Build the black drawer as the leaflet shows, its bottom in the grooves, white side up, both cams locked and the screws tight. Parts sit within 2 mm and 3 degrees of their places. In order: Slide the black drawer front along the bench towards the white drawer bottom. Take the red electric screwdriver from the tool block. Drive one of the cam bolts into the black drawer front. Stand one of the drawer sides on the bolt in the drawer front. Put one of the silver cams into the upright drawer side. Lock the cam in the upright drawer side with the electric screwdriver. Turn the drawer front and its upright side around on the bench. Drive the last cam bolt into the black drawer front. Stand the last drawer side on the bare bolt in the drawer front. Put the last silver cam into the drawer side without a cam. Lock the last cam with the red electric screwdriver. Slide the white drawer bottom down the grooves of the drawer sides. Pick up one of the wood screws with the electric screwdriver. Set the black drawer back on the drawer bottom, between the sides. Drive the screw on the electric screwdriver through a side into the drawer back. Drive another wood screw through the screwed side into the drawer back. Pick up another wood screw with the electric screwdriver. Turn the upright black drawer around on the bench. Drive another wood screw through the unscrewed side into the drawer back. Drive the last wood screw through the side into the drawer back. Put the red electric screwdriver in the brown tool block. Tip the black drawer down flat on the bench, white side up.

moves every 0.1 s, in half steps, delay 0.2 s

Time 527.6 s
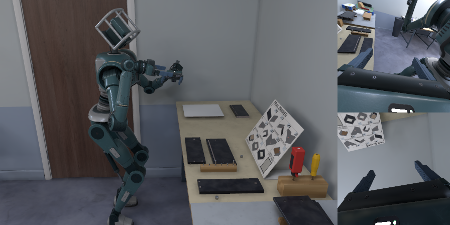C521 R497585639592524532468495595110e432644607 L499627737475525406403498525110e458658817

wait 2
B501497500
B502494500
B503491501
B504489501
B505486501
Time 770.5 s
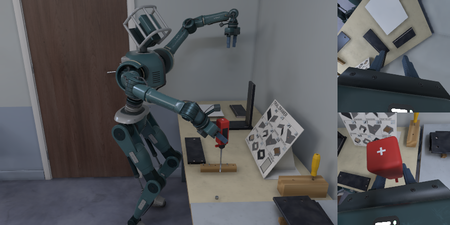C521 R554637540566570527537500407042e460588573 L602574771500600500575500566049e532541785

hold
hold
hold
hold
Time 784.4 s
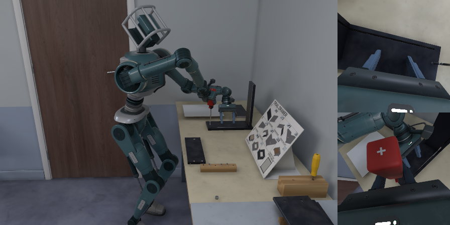C521 R566655715538569562585501447042e516567635 L596692716503585448400501497069e531649785

R506516498
hold
hold
R506518501
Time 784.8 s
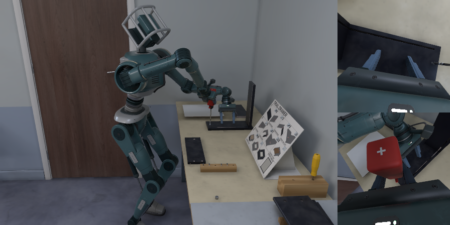C521 R566656715538569562585501447042e516567635 L596692716503585448400501497069e531649785

hold
hold
R506518498
hold
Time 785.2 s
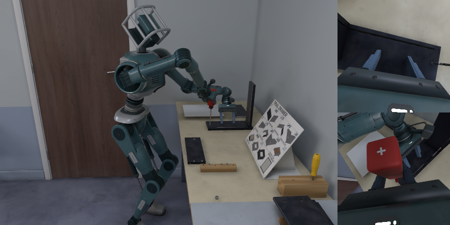C521 R566656715538569562585501447042e516567635 L596692716503585448400501497069e531649785

R507518500
hold
hold
hold
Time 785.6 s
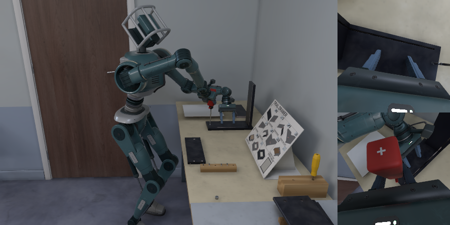C521 R566656715537569562585501447042e516567635 L596692716503585448400501497069e531649785

hold
hold
hold
hold
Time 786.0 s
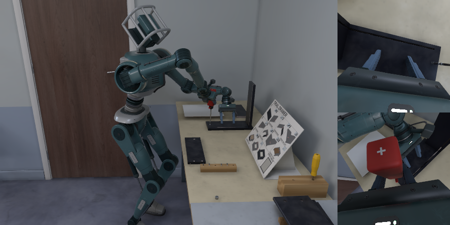C521 R566656715537569562585501447042e516567635 L596692716503585448400501497069e531649785

R506518498
hold
hold
hold
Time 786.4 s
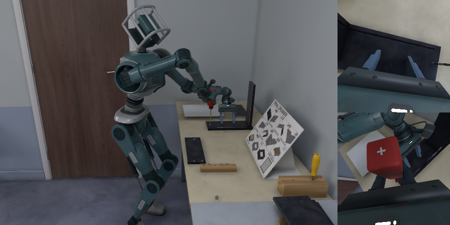C521 R566656715537569562585501447042e516568635 L596692716503585448400501497069e531649785

R507520500
hold
hold
hold
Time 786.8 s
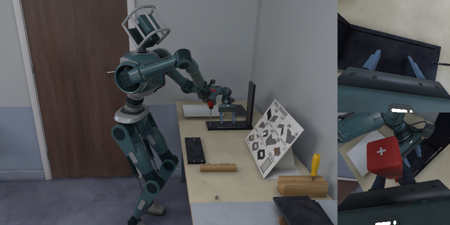C521 R566656715537569562585501447042e516568635 L596692716503585448400501497069e531649785

R507520500
hold
hold
R507522500
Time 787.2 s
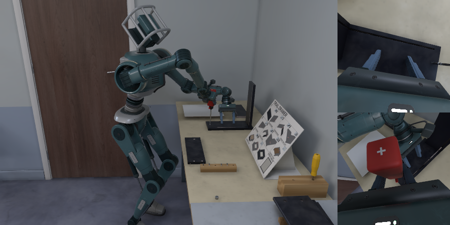C521 R566656715537569562585501447042e516568635 L596692716503585448400501497069e531649785

hold
hold
hold
R507522500
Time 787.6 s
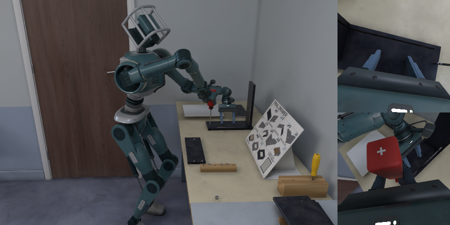C521 R566657715537569562585501447042e516568635 L596692716503585448400501497069e531649785

hold
hold
R507522500
hold
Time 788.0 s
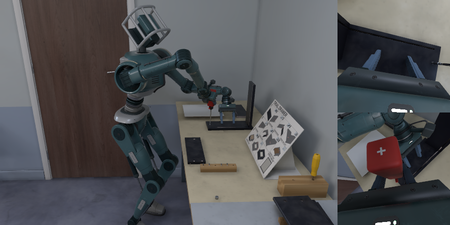C521 R566657715537569562585501447042e516568635 L596692716503585448400501497069e531649785

R507522500
R507524500
hold
hold
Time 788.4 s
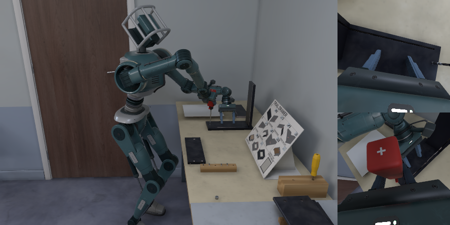C521 R566657715537569562585501447042e517568635 L596692716503585448400501497069e531649785

R507524500
hold
hold
R507524500
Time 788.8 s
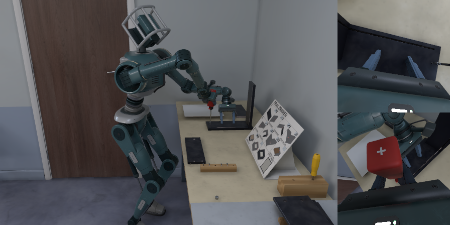C521 R566657715537569562585501448042e517568635 L596692716503585448400501497069e531649785

hold
R507526500
hold
hold
R507528500
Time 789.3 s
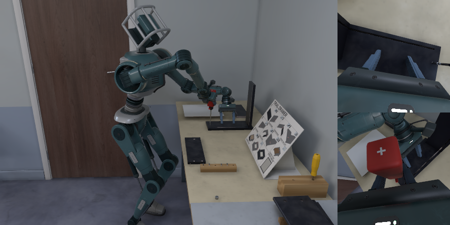C521 R566657715537569562585501448042e517569635 L596692716503585448400501497069e531649785

hold
hold
hold
R507530500
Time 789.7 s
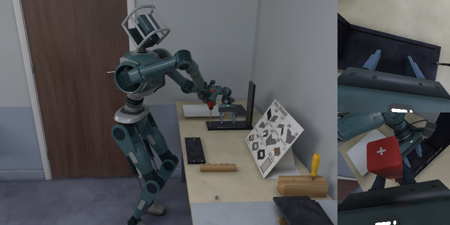C521 R566657715537569562586501448042e517569634 L596692716503585448400501497069e531649785

R507532500
R507534500
R507536500
R507538500
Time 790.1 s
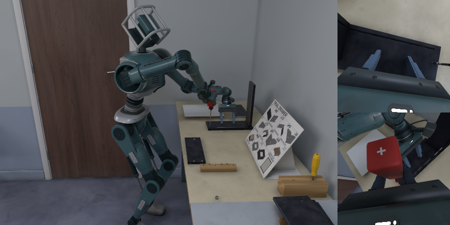C521 R566657715537569563586501449042e517569634 L596692716503585448400501497069e531649785

R507540500
R508544501
R508546501
hold
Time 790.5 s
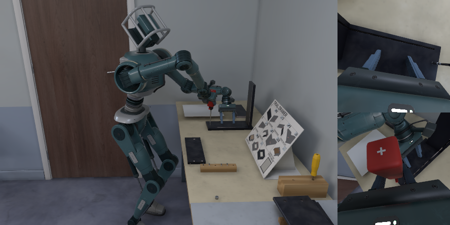C521 R566657715537569563586501449042e517569634 L596692716503585448400501497069e531649785

R507548500
hold
hold
R507548503
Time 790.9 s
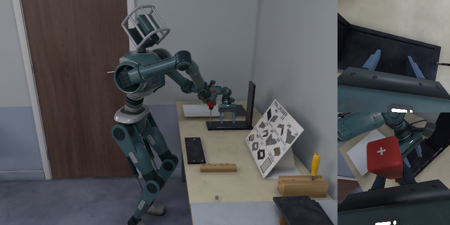C521 R566657715537568563586501448042e517570633 L596692716503585448400501497069e531649785

hold
hold
R507532503
R507518503
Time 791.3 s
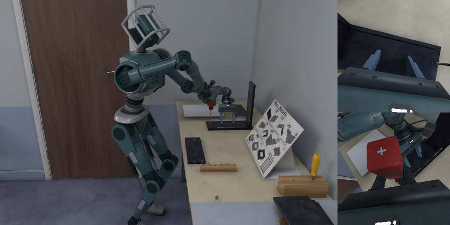C521 R566657715537568563586501448042e517570634 L596692716503585448400501497069e531649785

R507502503
R506490501
R504488499
R504494499
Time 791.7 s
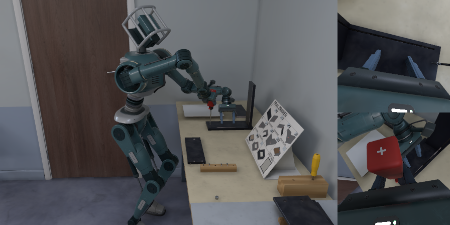C521 R566656715538570561584501446042e516567636 L596692716502585448400501497069e531649786

hold
hold
hold
hold
R504504499
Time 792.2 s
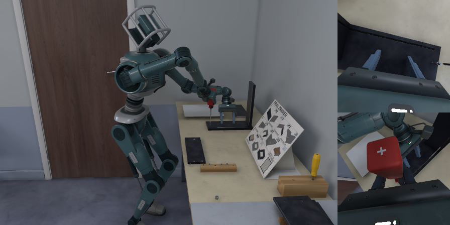C521 R566655715538570561584500446042e516565636 L596692716502585448400501497069e531649786

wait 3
R504484499 L498514501
R504464499 L498482501
R503450500 L498450501
R497452502 L500428500
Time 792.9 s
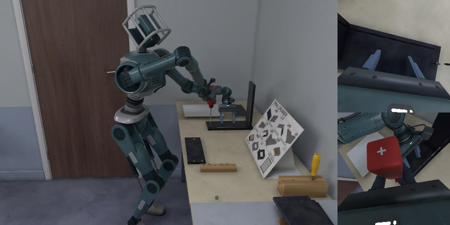C521 R567652715538570561584501446042e514562636 L596692716501586450400500497069e531649786

R497470500 L500452500
R502492499 L500486500
hold
hold
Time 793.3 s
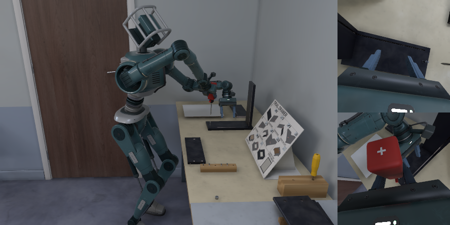C521 R567645715538570561584501446042e511557637 L596682716502587450400500497069e533646787

hold
hold
R497500500
R496498501 L500504500
R496496501
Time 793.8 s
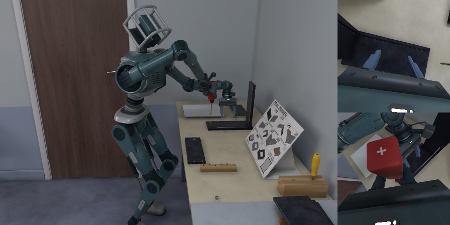C521 R567645715538570561584501446042e512557637 L596682716502587450400500497069e533646787

hold
hold
hold
R500494500 L500496500
R500482500e500482500 L500482500e502478503
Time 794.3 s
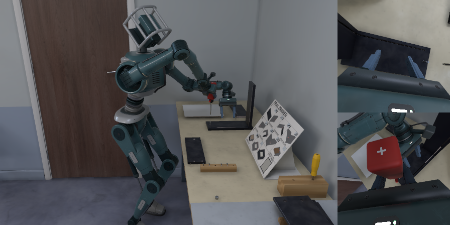C521 R566645715538570561584501446042e511556637 L596682716502587450400500497069e533646787

R499464498e500464500 L500464500e502460503
R499450498e499452498 L500450500e501452502
R499446498e497450500 L497448500e500454500
R500448500e497452500 L500450500e500454500
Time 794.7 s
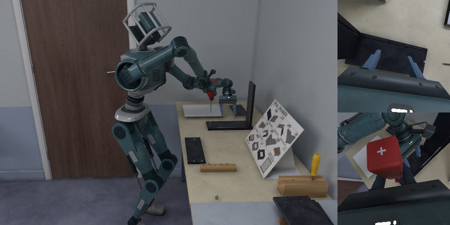C521 R566638715538570561584501446042e511550637 L596675716502587450400500497069e533639788

R500456500e500458500 L500458500e500456500
R500468500e506466498 L500470500e499460498
R500484500e506484498 L500486500e497476500
Re503498498
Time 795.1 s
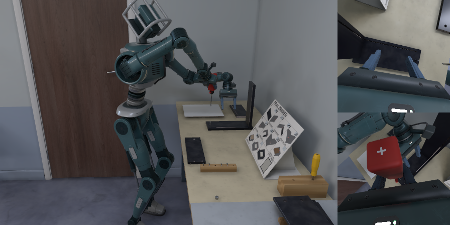C521 R566629715538570561584501446042e511540637 L596665716502587450400500497069e533630788

hold
L500498500
hold
hold
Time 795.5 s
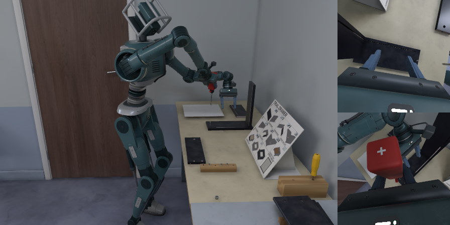C521 R566628715538570561584501446042e511540637 L596665716502587450400500497069e533629788

hold
B500497500
B499494500
B499491500
B499489500
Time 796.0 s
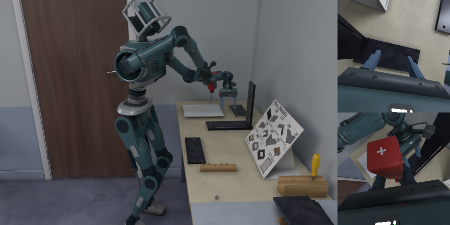C521 R566628714538570561584501446042e511540636 L595665715502586450400500497069e533629787

B498487500
B498485500
B498483500
B498480500
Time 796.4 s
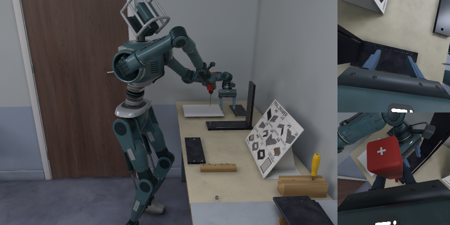C521 R563628709538570561584501446042e508540631 L593665711502587450400500497069e530629782

B497478500
B497476500
B497474500
B497472500
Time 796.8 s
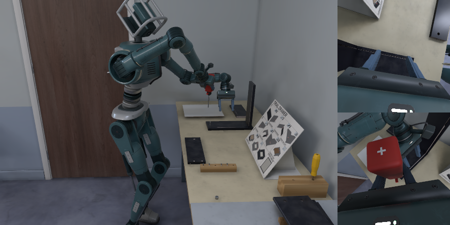C521 R559628701538570561584501446042e504540623 L589665702502587450400500497069e526629774

B496470501
B496469501
B496467500
B496466500
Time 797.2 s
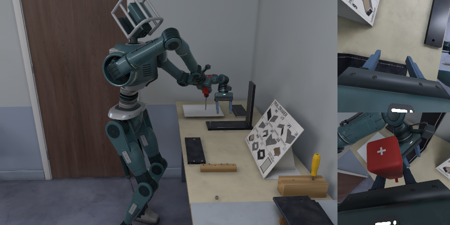C521 R553628690538570561584501446042e498540612 L583665692502587450400500497069e520629763

B496464500
B495463500
B495462500
B495461500
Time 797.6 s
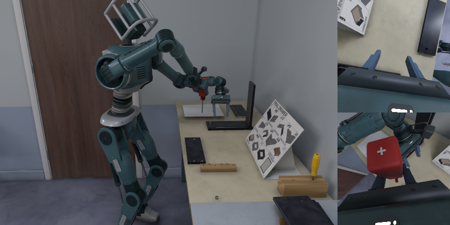C521 R547628677538570561584501446042e491540599 L576665678502586450400500497069e513629749

B495460500
B495460500
B495459501
B495459501
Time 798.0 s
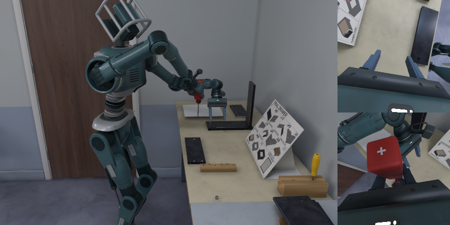C521 R539628661538570561584501446042e484540583 L568665663502587450400500497069e506629734

B495458500
B495459500
B495459500
B495460500
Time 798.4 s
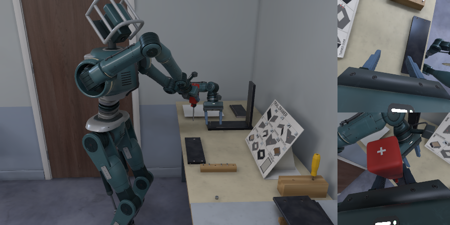C521 R531628646538570561584501446042e476540568 L560665647502587450400500497069e497629718

B496460500
B496460500
B495461500
B495462500
